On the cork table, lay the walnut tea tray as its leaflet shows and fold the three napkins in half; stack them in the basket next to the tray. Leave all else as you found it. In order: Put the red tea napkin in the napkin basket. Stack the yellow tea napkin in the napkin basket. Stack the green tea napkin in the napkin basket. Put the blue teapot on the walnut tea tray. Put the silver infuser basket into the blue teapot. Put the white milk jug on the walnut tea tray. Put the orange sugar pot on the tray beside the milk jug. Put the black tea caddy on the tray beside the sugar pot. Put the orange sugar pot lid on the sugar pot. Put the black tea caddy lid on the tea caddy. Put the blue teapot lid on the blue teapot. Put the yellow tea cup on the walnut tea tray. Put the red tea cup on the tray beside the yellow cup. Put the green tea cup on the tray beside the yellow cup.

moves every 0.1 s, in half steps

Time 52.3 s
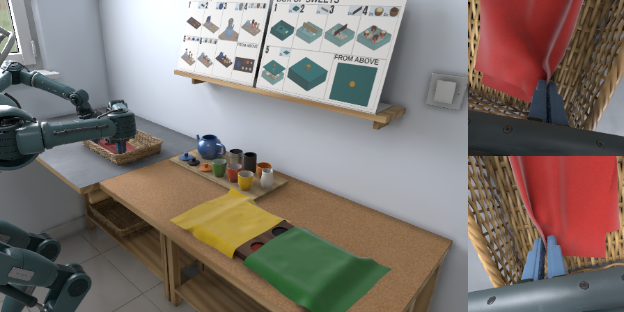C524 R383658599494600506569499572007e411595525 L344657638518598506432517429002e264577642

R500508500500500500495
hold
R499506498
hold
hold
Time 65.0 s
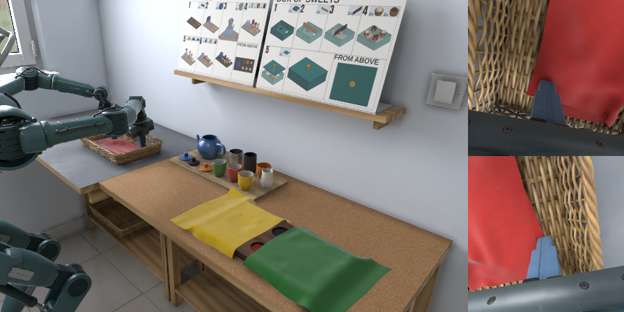C524 R399657625499598520568486572000e402597538 L359657653516599497431509428000e280583641

R507506495 L491506504
R508506494 L493506503
R508506494 L493506503500500500500
R507506495 L491506504
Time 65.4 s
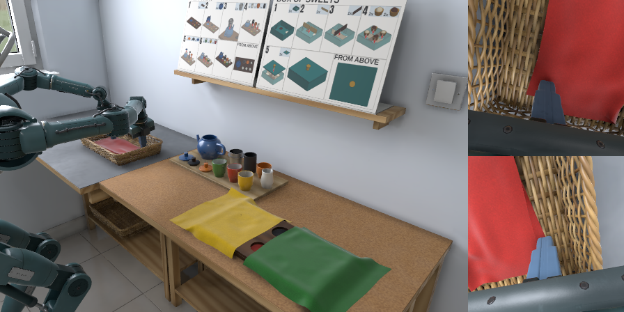C524 R400657624499598520568486572000e402597537 L358657654517599497431509428000e278583641

R507506495 L491506504
R508506494 L491506504
R508506494 L491506504
R508506492 L490506507
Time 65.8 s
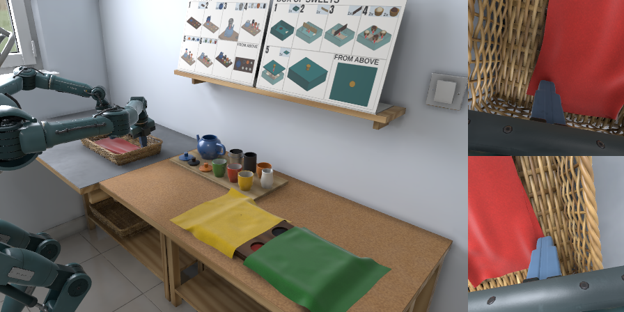C524 R401657623499598520568486572000e403597537 L356657654517599496431509428000e277583641

R508506492 L490506507
R508506494 L491506504
R508506494 L491506504
hold
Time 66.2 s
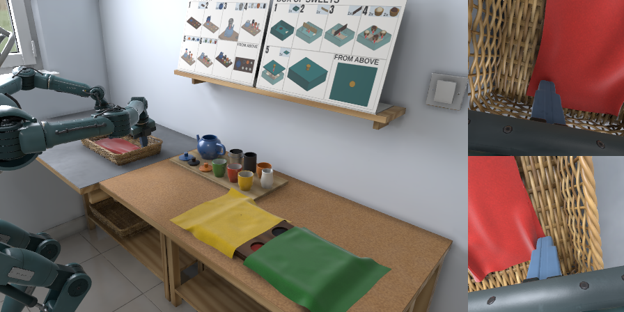C524 R402657622499598520568486572000e404597536 L355657655517599496431509428000e275583641

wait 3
R504500498 L498500501
R504490498 L497490499
R501476497499500498500 L499478498
R497462497499500498510 L501466497500500500510
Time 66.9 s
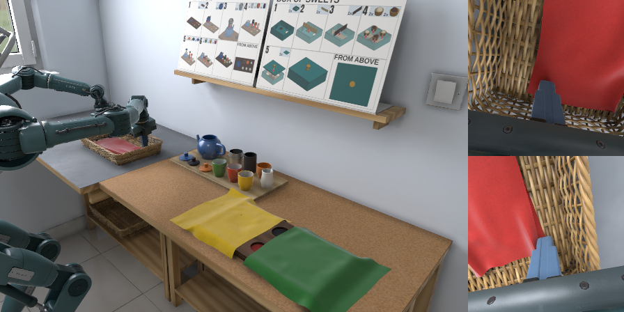C524 R402655622500598520568486572000e404596535 L355655655516599496431509428000e275582641

R494456492496500500507 L499458494501500502507
R490456487494500502512 L498456490502500504511
R485456480494500502500 L494456485500500504500
R482456477494500502510 L490456482498500505514
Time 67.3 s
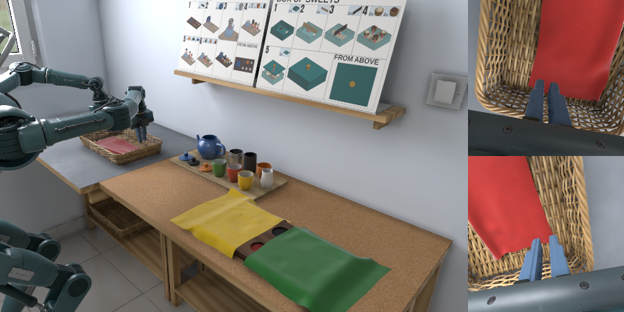C524 R400645619499599517568489572012e405591534 L354646653514599497431507428011e274578641

R479458476494500502500 L491456484
R479458476494500502507 L491458484500500504507
R481458476493500503500 L490458482498500505500
R483458475493500503507 L492456482498500505507
